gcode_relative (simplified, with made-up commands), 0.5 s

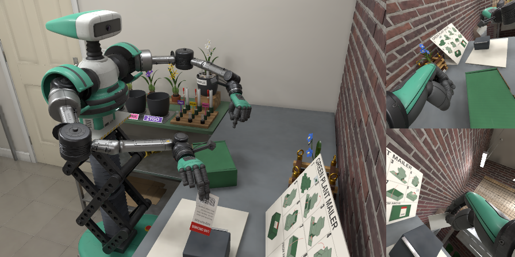R 629 -417 1066, 43 -59 -68, 39 -56 73, 0, tips 15 40 123, 24 51 125, 6 52 124, -10 43 56, -22 42 51. L 601 85 1050, -7 -36 -93, -71 67 -20, 0, tips 21 -44 80, 18 -48 125, 6 -43 74, -10 -41 66, -22 -39 60. Base. Camera 869 -1102 1650, -32 83 -45, 94 34 -4

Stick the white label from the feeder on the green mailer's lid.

T1 G91 G1 X-8.0 Y35.3 Z3.6 A3.1 B-1.8 C6.4 S0.0
T2 G91 G1 X13.5 Y-28.9 Z-9.3 A0.0 B0.0 C-0.5 S0.0
